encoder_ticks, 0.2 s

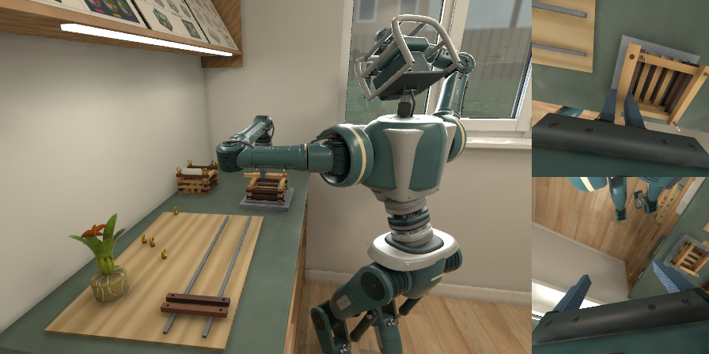R joints 161 39 -113 98 -34 109 -123, 302 -183 457, 0 0 -100, 0 100 0, 110. L joints 86 57 -77 107 -90 100 102, 443 268 155, 0 1 -100, 79 -62 0, 15. Torso joints 384. Base. Camera -574 776 550, 84 -43 -34, -46 -89 -2
3878,2494,765,3163,1658,3283,648,110,3032,2697,1167,3263,1029,3185,3203,15,384,0,0,2048

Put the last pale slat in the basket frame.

3878,2494,765,3163,1658,3283,648,110,3032,2696,1167,3263,1029,3185,3203,0,384,0,0,2048
